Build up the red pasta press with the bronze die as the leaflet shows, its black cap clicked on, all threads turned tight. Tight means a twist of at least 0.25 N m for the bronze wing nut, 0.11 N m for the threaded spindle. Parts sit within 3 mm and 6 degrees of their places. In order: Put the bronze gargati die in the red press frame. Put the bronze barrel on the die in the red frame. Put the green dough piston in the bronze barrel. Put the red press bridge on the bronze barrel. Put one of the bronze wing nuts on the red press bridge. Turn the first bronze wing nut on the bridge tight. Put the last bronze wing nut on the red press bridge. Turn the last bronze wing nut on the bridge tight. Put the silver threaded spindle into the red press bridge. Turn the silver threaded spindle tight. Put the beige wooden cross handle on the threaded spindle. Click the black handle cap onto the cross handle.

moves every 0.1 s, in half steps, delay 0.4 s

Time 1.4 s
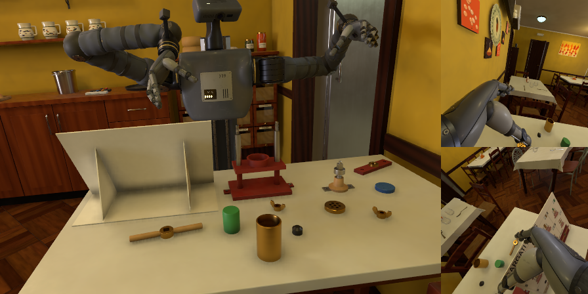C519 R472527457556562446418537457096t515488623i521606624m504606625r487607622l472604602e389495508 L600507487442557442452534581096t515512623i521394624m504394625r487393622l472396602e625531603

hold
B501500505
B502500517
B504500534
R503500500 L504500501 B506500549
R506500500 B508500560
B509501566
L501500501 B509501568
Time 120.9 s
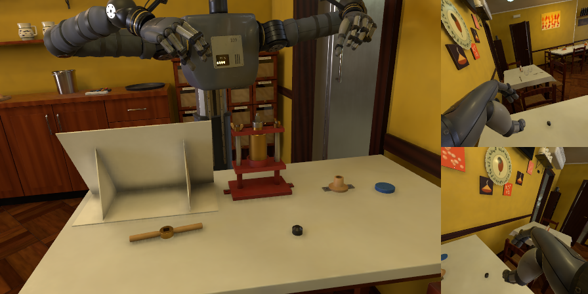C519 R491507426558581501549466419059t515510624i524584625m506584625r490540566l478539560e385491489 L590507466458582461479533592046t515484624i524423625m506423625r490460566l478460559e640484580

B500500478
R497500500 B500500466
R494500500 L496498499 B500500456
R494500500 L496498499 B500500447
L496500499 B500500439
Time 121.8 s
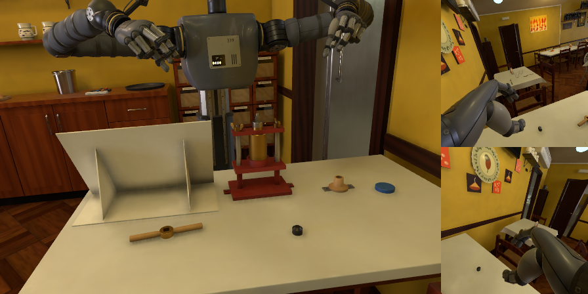C519 R470507429558581493537466413059t515510624i524584625m506584625r490540566l478539560e374491506 L574507454453582467492533594046t515484624i524423625m506423625r490460566l478460559e640484560

B500500422
B500500425
B500500429
B500500434
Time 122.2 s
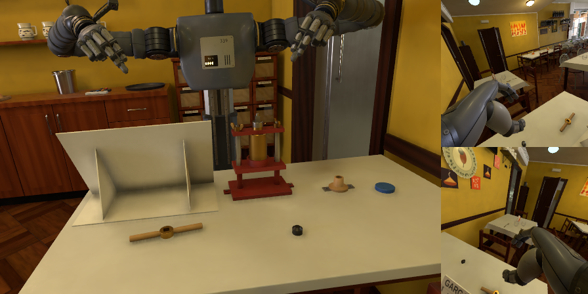C519 R436507440554581479515466407059t515510624i524584625m506584625r490540566l478539560e361491543 L543508440446582480516533593046t515484624i524423625m506423625r490460566l478460559e631484521

B500500441
R503500500 B500500449
B500500459
L503498500 B500500469
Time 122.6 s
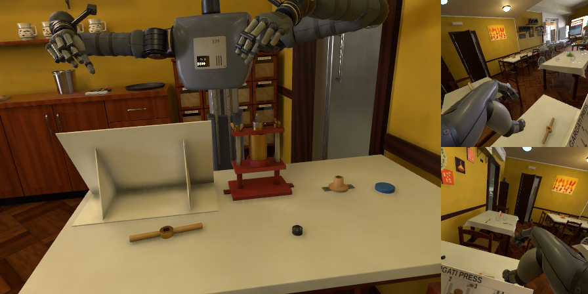C519 R408507458548581467493466406059t515510624i524584625m506584625r490540566l478539560e358491574 L512508433443582492536533587046t515484624i524423625m506423625r490460566l478460559e617484494

B500500480
R504498498 L504500498
hold
hold
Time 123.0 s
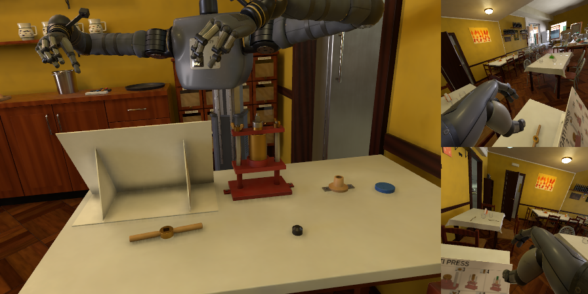C519 R393507473543581461480466408059t515510624i524584625m506584625r490540566l478539560e360491593 L491508433443582501549533581046t515484624i524423625m506423625r490460566l478460559e606484479

R501500499
hold
hold
L488518492501498499500
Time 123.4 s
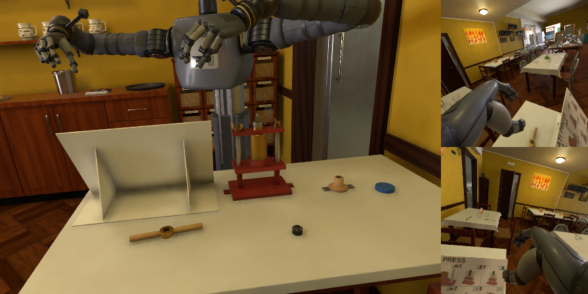C519 R390507475542581460477466409059t515510624i524584625m506584625r490540566l478539560e360491595 L488507433443582502551533580046t515484624i524423625m506423625r490460566l478460559e605484478

L475538483503498497500
L459560471505496494500
L449574464507494493500
L445584463508492491500
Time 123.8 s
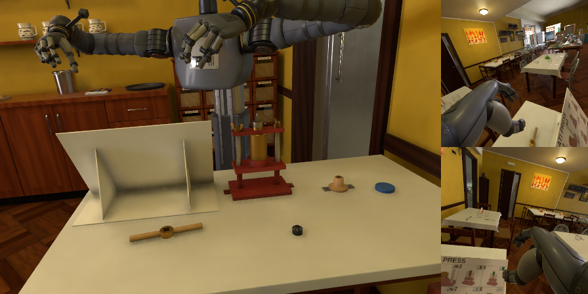C519 R391507475542581460477466409059t515510624i524584625m506584625r490540566l478539560e360491594 L488508433443582502550533580046t515484624i524423625m506423625r490460566l478460559e604484477

L447586463508492491500e434510451
L452590467508492491500e433514455
L456594471509490490500
L464598475509490490500
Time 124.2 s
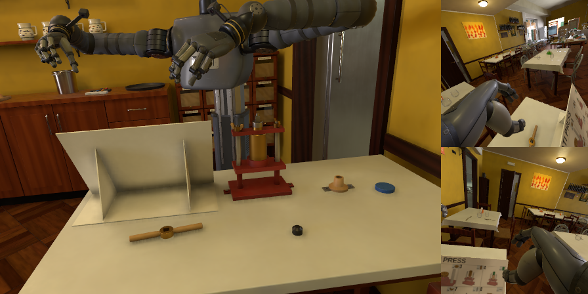C519 R391507475542582460477466409059t515510624i524584625m506584625r490540566l478539560e360491594 L479522427447584504549527583046t515484624i524423625m506423625r490460566l478460559e592485467

L469600477509490490500
L477604481511490491500e448542477
L484604488511492491500e451538482
L491606492511492491500e457544488
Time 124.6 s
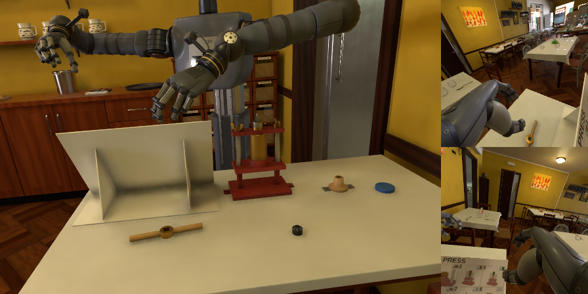C519 R391507475542581460477466409059t515510624i524584625m506584625r490540566l478539560e360491594 L469542420453588507545517587046t515484624i524423625m506423625r490460566l478460559e578490458

L496606496509492490500e461552492
L499606499508492491500e466554496
L500604500508492494500e464550497
L500592500507494495500
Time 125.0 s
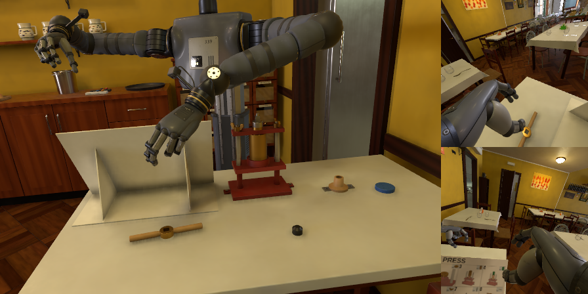C519 R391507475542581460477466409059t515510624i524584625m506584625r490540566l478539560e360491594 L464565416459590512541506591046t515484624i524423625m506423625r490460566l478460559e567500454

L500578500504496496500
L500556500503496497500
L500536500
L500516500
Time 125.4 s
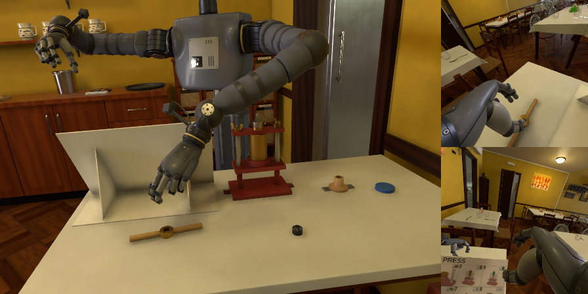C519 R391507475542581460477466409059t515510624i524584625m506584625r490540566l478539560e360491594 L464586416463592516536498593046t515484624i524423625m506423625r490460566l478460559e561508453

hold
hold
hold
hold
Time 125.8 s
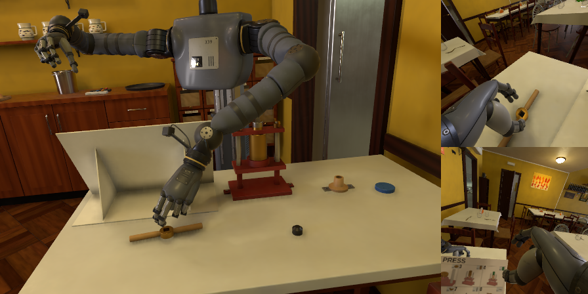C519 R391507475542581460477466409059t515510624i524584625m506584625r490540566l478539560e360491594 L464599416465592518534495594046t515484624i524423625m506423625r490460566l478460559e556516454

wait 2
L500516500
L497532500
L494542503500502500500
L494542500t500496500i500504500m500504500
L496536502t500495500i500505500m500505500
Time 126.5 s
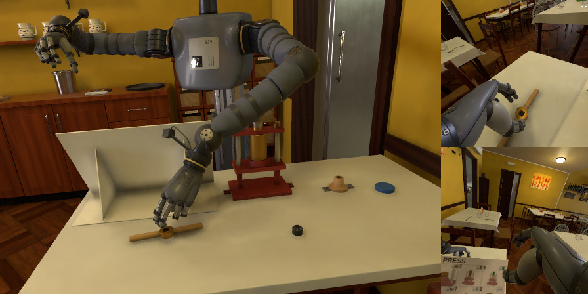C519 R391507475542581460477466409059t515510624i524584625m506584625r490540566l478539560e360491594 L464600416465592517534495594046t515484624i524423625m506423625r490460566l478460559e556516454

L499524501t500495500i500505500m500505500
L499510501t500496500i500505500m500505500
Lt500496500i500505500m500504500
Lt500496500i500505500m500504500
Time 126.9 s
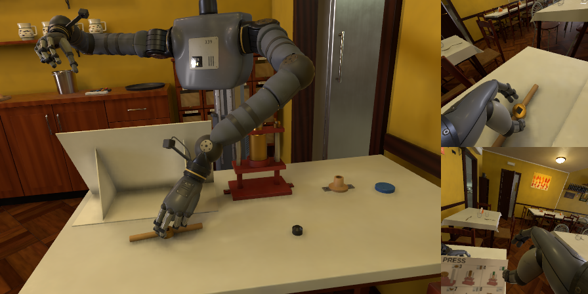C519 R391507475542581460477466409059t515510624i524584625m506584625r490540566l478539560e360491594 L463609416465592518535495594042t515482624i524425625m506425625r490460566l478460559e553523455

Lt500501500i500505500m500504500
Li500499500m500504500
L500504503t500493499i499503499m500501500
Lt501480495i499507498m500505498r500500498l501500498
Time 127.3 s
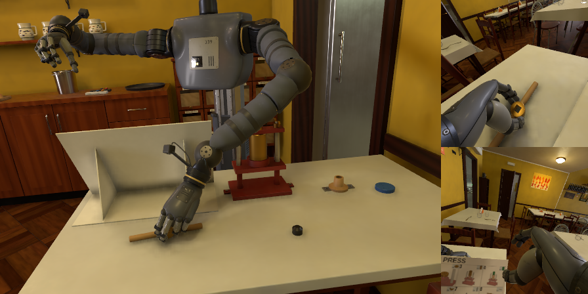C519 R391507475542581460477466409059t515510624i524584625m506584625r490540566l478539560e360491594 L462611416465592517535496594032t515478625i524431625m506431625r490460566l478460559e552524456

Lt503470491i498513496m500509496r500500497
Lt503470490i498515496m499512496l501499497
Li498516495m499513495r500500497
L501498501r500500497l500500498e497492497
L501480501r500500497l500500498e501482493
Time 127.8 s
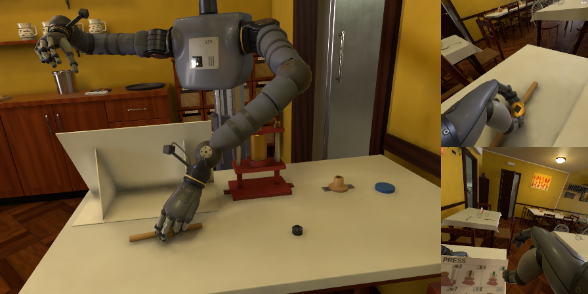C519 R391507475542581460477466409059t515510624i524584625m506584625r490540566l478539560e360491594 L462611416465592517535496594029t515476624i524432625m506432624r490460564l479460558e552524456

L500454500500502500500t503475492i498514496m500511496r500500497l500500498e514466491
L500424497500508500500t503473491i498515496m500512496r500500497l500499498e516442485
L499402499500512500500t503476492i498514496m500511496l500499498e516420482
L499392499500516500500t503473491i498515495m499512495r500499498l500499498
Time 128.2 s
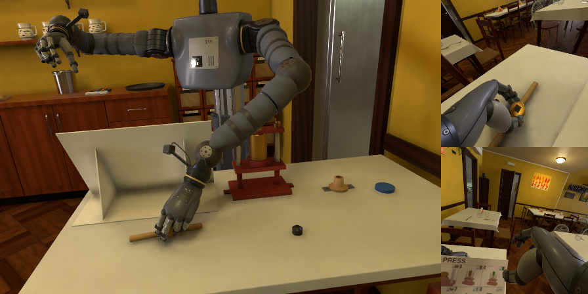C519 R391507475542581460477466409059t515510624i524584625m506584625r490540566l478539560e360491594 L463610417465592518535495594028t515475624i524432625m506433624r490460561l479460555e552523455

L500390500500518500500t504471490i498516495m499513495l500499498
L499390499500520500500r499499499
Re500502500 L499390499500520500500r499499499e511418500
L500390500500520500500
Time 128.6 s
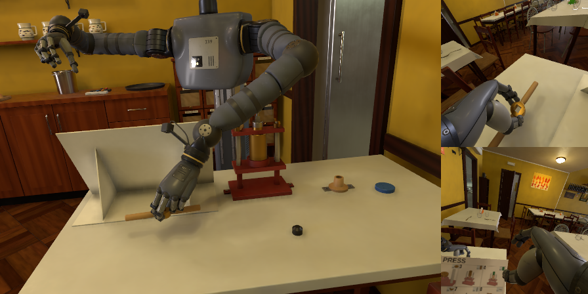C519 R391507475542581460477466409059t515510624i524584625m506584625r490540566l478539560e360491594 L463591416466592520542496591028t515475624i524432625m506433625r491460558l479459552e556507452

L499390504501522499500
L500392511503522500500i497516495r500498499
L501394523501522501500e526468510
L503404544500522500500e527466512
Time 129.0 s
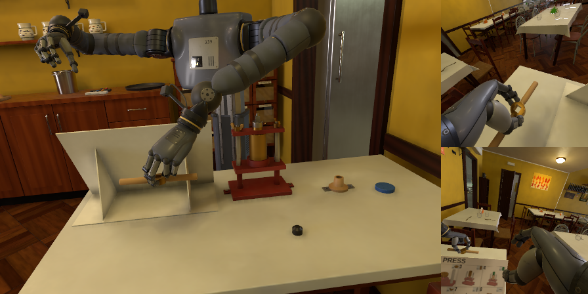C519 R391507475542581460477466409059t515510624i524584625m506584625r490540566l478539560e360491594 L463567416470592524554496584028t515475624i525432625m506433624r490459557l478458551e560491452

L506418565500522500500e530466514
L509440582500522500500e535474515
L508458594500522500500e530480514
L510476601500522500500e530484514
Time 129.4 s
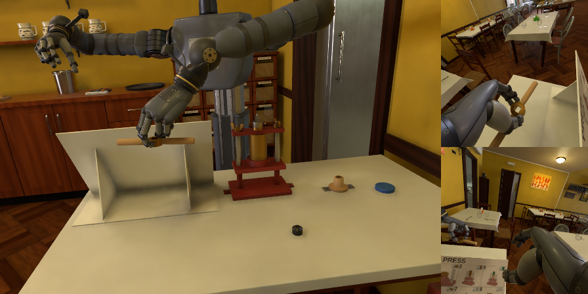C519 R391507475542581460477466409059t515510624i524584625m506584625r490540566l478539560e360491594 L463544422474592529567495574028t515475624i524432625m505433624r490457556l478458551e566483454

L510490604503520500500e526488513
L510496604503518500500e520492510
L510496601500516500500e516490509
L508496592500514500500e510490507
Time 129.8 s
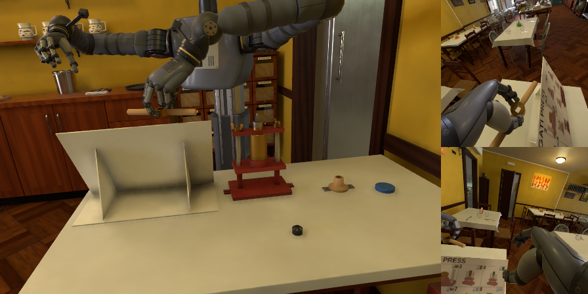C519 R391507475542581460477466409059t515510624i524584625m506584625r490540566l478539560e360491594 L465535442479592532579496561028t515475624i524432625m505433624r490457556l478458551e573478458

L508498578503512500500e506492505
L507498555503508500500
L503498535500506500500
L501498517
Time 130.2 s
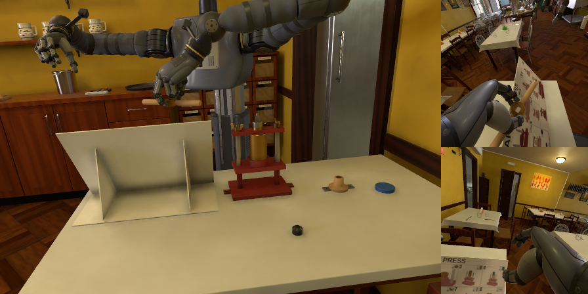C519 R391507475542581460477466409059t515510624i524584625m506584625r490540566l478539560e360491594 L468534462483592535585496552028t515475624i524432625m505433624r490457556l478458551e576476459

L500500506
hold
hold
B500500503
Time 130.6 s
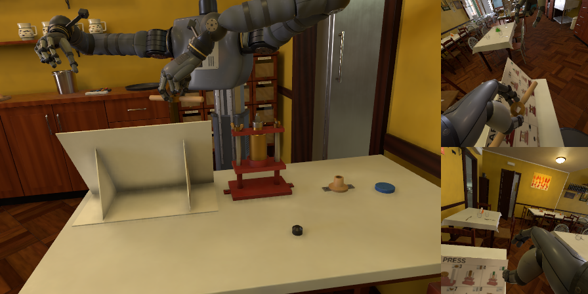C519 R391507475542581460477466409059t515510624i524584625m506584625r490540566l478539560e360491594 L469534473485592536588496547028t515475624i524432625m505433624r490457556l478458551e577474460

Lt502472490 B500500512
B500500526
R504500498 B500500540
L504500498 B500500552
R506498497 B500500561
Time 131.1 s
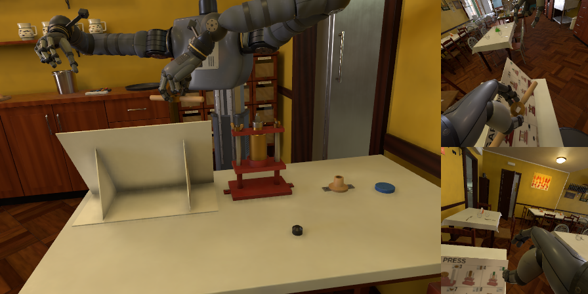C519 R392507474542581460479466408059t515510624i524584625m506584625r490540566l478539560e360491592 L470534473485592536587496548028t515475624i524432625m505433624r490457556l478458551e578474461

L504500498 B500500567
L503498500 B500500571
L501498501 B500500573
B500500573
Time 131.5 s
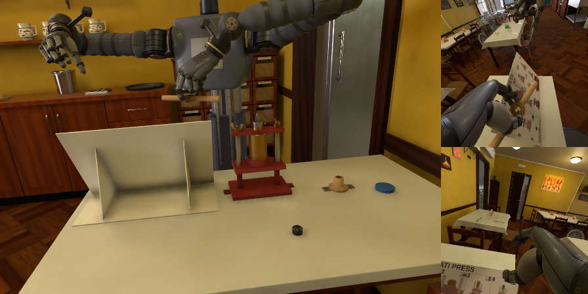C519 R408507458548581467493466406059t515510624i524584625m506584625r490540566l478539560e358491571 L485534469480592533579496561028t515475624i524432625m505433625r490457556l478458551e594475474

B500500569
B500500562
B500500553
B500500543
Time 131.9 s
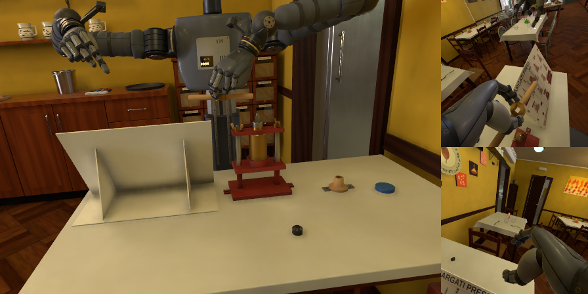C519 R435507441554581478514466407059t515510624i524584625m506584625r490540566l478539560e362491540 L509534468473592528564496577028t515475624i524432625m505433625r490457556l478458551e613475498

B500500530
R496500502 L497498500 B500500516
L494498500
hold
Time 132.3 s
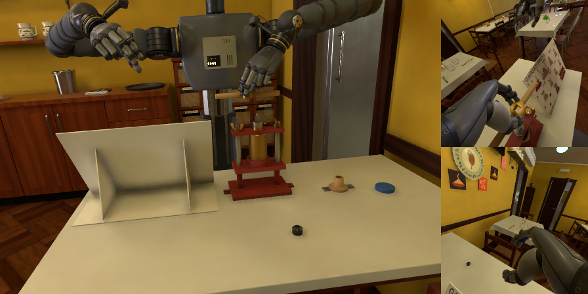C519 R458507432557582488529466410059t515510624i524584625m506584625r490540566l478539560e369491517 L526534471468592523550496586028t515475624i524432625m505433625r490457556l478458551e624475518

R497500500
hold
L503500500
hold
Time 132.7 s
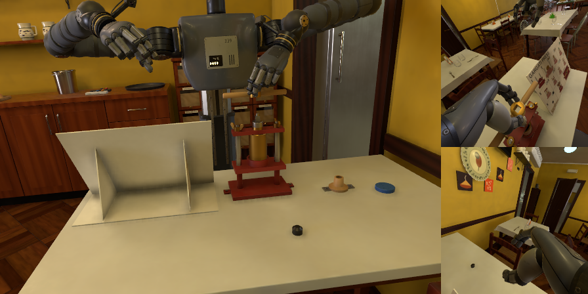C519 R462507431557581489532466411059t515510624i524584625m506584625r490540566l478539560e371491513 L528534472468592522548496588028t515475624i524432625m505433625r490457556l478458551e625475521

hold
hold
L503514503
L509530505500498500500
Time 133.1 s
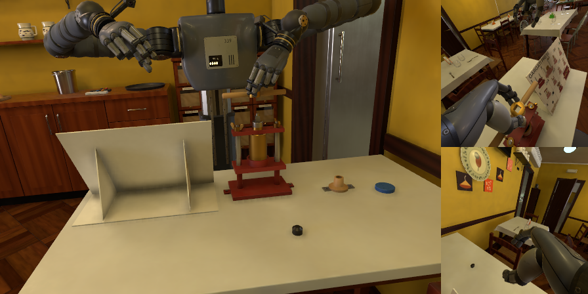C519 R462507431557581489531466411059t515510624i524584625m506584625r490540566l478539560e371491514 L528534472468592522548496588028t515475624i524432625m505433625r490457556l478458551e625475521

L510540504500496500500
L509542502
L504534501501498501500
L500524500
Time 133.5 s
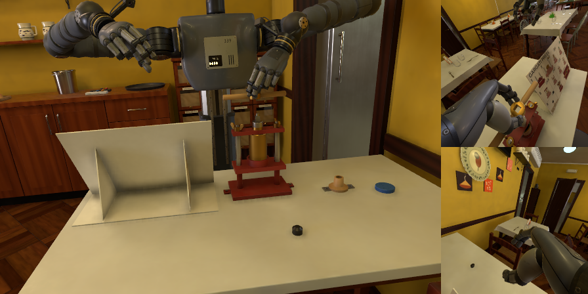C519 R462507431557581489531466411059t515510624i524584625m506584625r490540566l478539560e371491514 L529537473468592522547496588028t515475624i524432625m505433625r490457556l478458551e626476521

L500512500
hold
hold
hold
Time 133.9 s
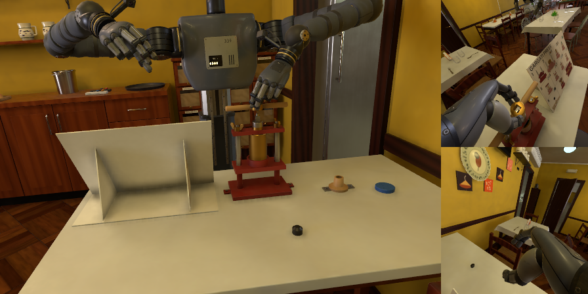C519 R462507431557581489531466411059t515510624i524584625m506584625r490540566l478539560e371491514 L530545473467592522546495589028t515475624i524432625m505433625r490457556l478458551e626480520

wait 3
L500500500497502497500
L500500500488502495500
L499502501488502495500e496490499
L500506503t504472491i498517495
L499508501
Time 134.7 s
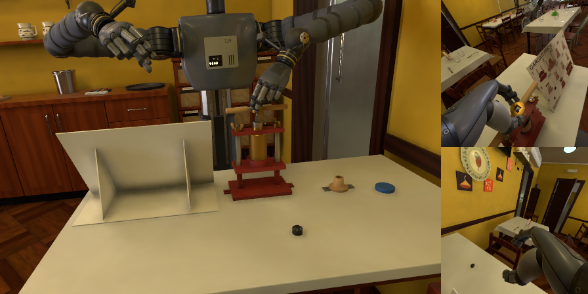C519 R462507431557581489531466411059t515510624i524584625m506584625r490540566l478539560e371491514 L530545473467592522546495589028t515475624i524432625m505433625r490457556l478458551e626480520

L500510500
L500510500
L500510500
L500510500
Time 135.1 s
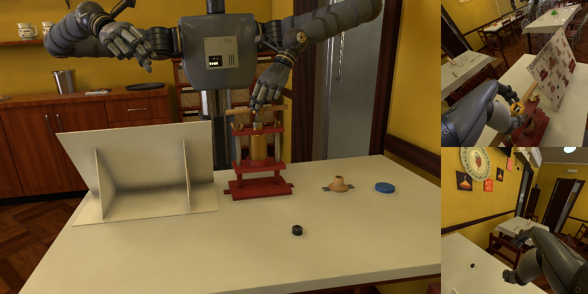C519 R462507431557581489531466411059t515510624i524584625m506584625r490540566l478539560e371491514 L530546473470594517547499588028t515475624i524432625m505433625r490457556l478458551e626480520

L501512501
L501512501
L500512500
L500510500
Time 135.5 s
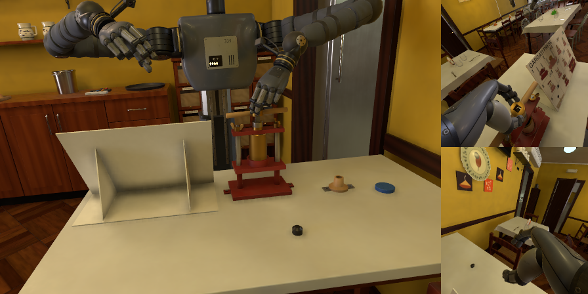C519 R462507431557581489531466411059t515510624i524584625m506584625r490540566l478539560e371491514 L530549473470594517547499588028t515475624i524432625m505433624r490457556l478458551e626481519

L500510500
L500510500
L500506500
hold
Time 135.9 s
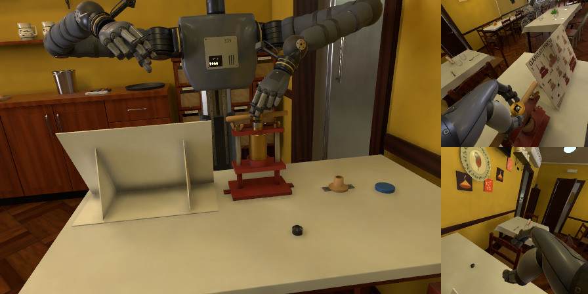C519 R462507431557581489531466411059t515510624i524584625m506584625r490540566l478539560e371491514 L530551473470594517547499588028t515475624i524433625m505433624r490457556l478458551e626483519

hold
L499504501t501485497i498509498m500506498
L499504501500502500500t499500500i500501500m500501500
Lt500501500i500498500m500498500
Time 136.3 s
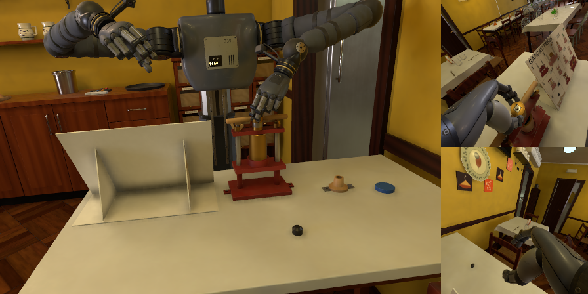C519 R462507431557581489531466411059t515510624i524584625m506584625r490540566l478539560e371491514 L530553473470594517547499588028t515475624i524433625m505434624r490457556l478458551e626484519

Lt500502500i500497500m500497500
Lt500503500i500496500m500496500
Lt500505500i500495500m500494500r500501502l500501501
Lt500503500m500496500r500500504l501502505
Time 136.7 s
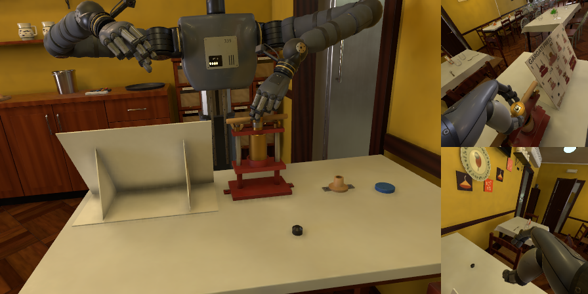C519 R462507431557581489531466411059t515510624i524584625m506584625r490540566l478539560e371491514 L530553473470594517548499588031t515477624i524431626m505433625r490457556l478458551e626484518

L501496499i500498500r500501504l500501503
L501484496m501499501r500502506l501502504
L504472490497498500500t500499500r500502505l501502503
L510472468490494499500r500501504l501502503
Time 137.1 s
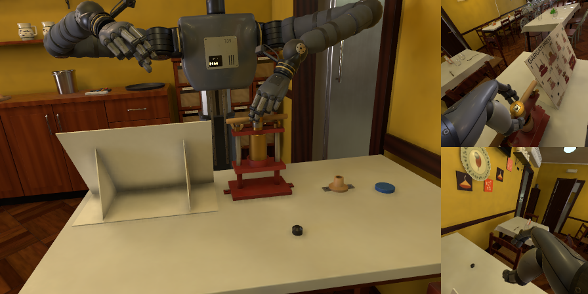C519 R462507431557581489531466411059t515510624i524584625m506584625r490540566l478539560e371491514 L530554473470594517548499588040t515481624i524426626m505427625r490458558l478459553e626484518

L515482448482492499500i500501500m500501500r500500503l500500503
L520494437476490500500t500494499i499504499m500503499r500500501
L521504433473488500500t500499500i500501500m500501500r500500501e501524496
L521512427470486497500
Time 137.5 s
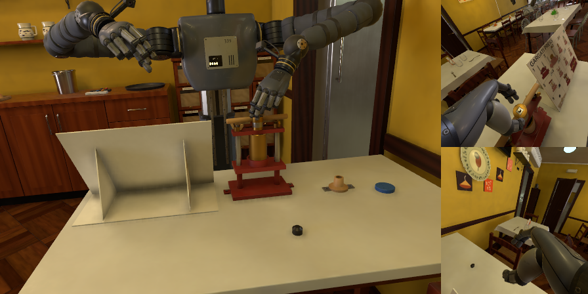C519 R462507431557581489531466411059t515510624i524584625m506584625r490540566l478539560e371491514 L531549469470594513546502589041t515481624i524425626m506426626r490460564l479462557e626482519

L522522423469484496500i500499500
L522536420471482496500
L522546420474480495500
L521556421483478495500
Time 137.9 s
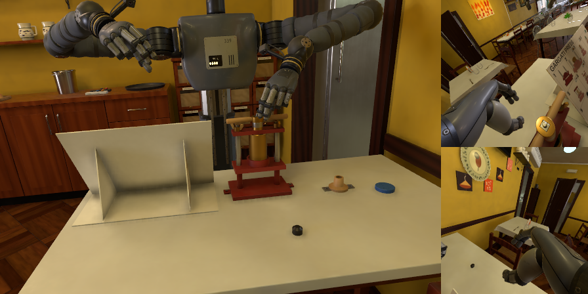C519 R462507431557581489531466411059t515510624i524584625m506584625r490540566l478539560e371491514 L534549456470595495539517590036t515478624i524428625m506427625r490460565l479461559e626485519

L521562424491478492500e467554465
L518568427501478490500e457536455
L515572430512478490500e450522448
L513578436521478489500e439510442
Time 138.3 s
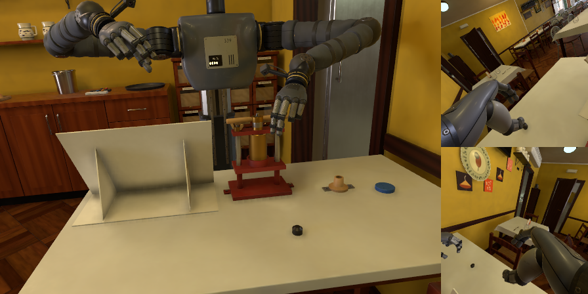C519 R462507431557581489531466411059t515510624i524584625m506584625r490540566l478539560e371491514 L540559435477593472526534590038t515480624i523427625m506427626r490459566l479461559e623502514

L512580440525480488500
L509580449526484489500
L508584461526486489500
L505578477524488489500
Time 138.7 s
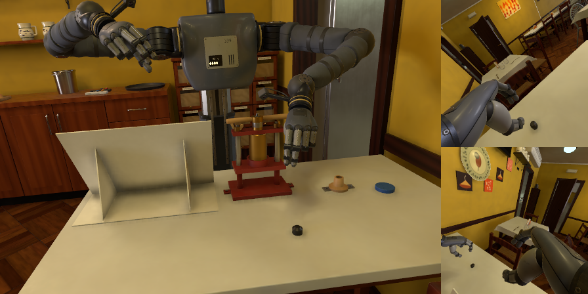C519 R462507431557582489531466411059t515510624i524584625m506584625r490540566l478539560e371491514 L544575420488597477514525596038t515480624i523427625m506427626r490459566l479461559e612507503

L501566490518490492500e447522475
L500548494510494495500e464518486
L500532500e483516495
L501516501
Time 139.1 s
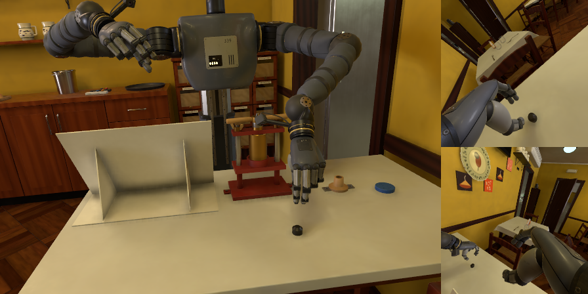C519 R462507431557581489531466411059t515510624i524584625m506584625r490540566l478539560e371491514 L546593412498600495504505600038t515480624i523427625m506427626r490459566l479461559e597511493

hold
L500500500
hold
hold
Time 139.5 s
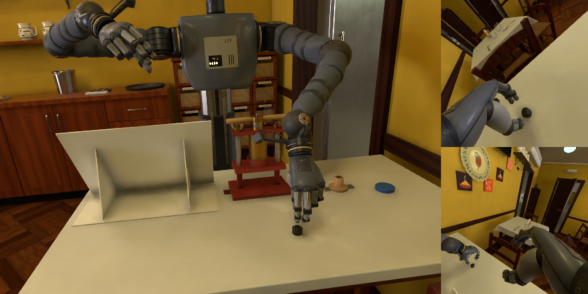C519 R462507431557581489531466411059t515510624i524584625m506584625r490540566l478539560e371491514 L546600411500600500502500600038t515480624i523427625m506427626r490459566l479461559e592515491

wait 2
L499516501
L499532501
L499542501501502501500
L499542499t500496500i500503500m500505500
L499534501t500495500i500504500m500506500
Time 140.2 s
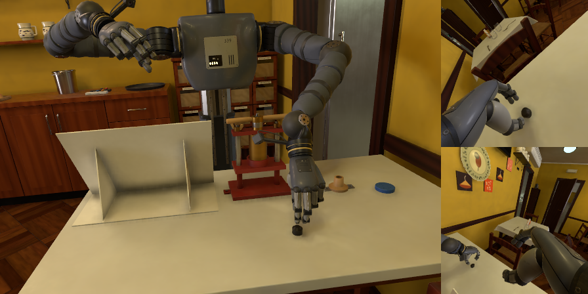C519 R462507431557581489531466411059t515510624i524584625m506584625r490540566l478539560e371491514 L546601411501600499502501600038t515480624i523427625m506427626r490459566l479461559e592516491

L500522500t500495500
L501510499t500496500i500504500m500506499
L500504500t500496500i500504500m500506500
Lt500496500i500504500
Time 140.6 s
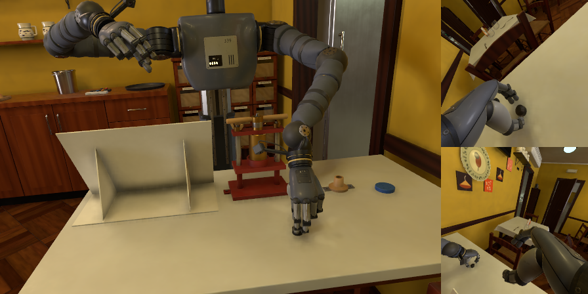C519 R462507431557581489531466411059t515510624i524584625m506584625r490540566l478539560e371491514 L546610411500600500503500600034t515478624i523428625m506429626r490459566l479461559e589521491

Lt500496500i500504500m500502500
Lt500501500i500504501m500499500
Li500504500
hold
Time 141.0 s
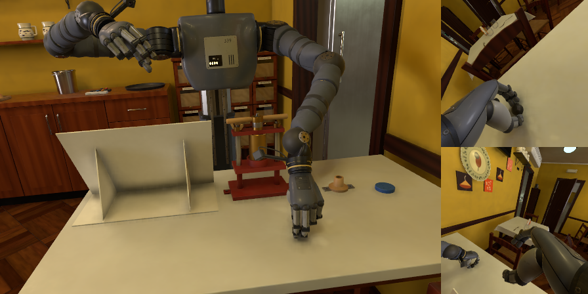C519 R462507431557581489531466411059t515510624i524584625m506584625r490540566l478539560e371491514 L546612411500600500503500600024t515473624i523433625m506436625r490459566l479461559e588523492

Lt501486497i499504498m500506498r500500499l500500499
L501496501t502475492i499508497m499511495r500500497l500500498
L500478503t503475492i499509497m499511495l501500497
L497454506500498500500t502479493r500500497e520466496
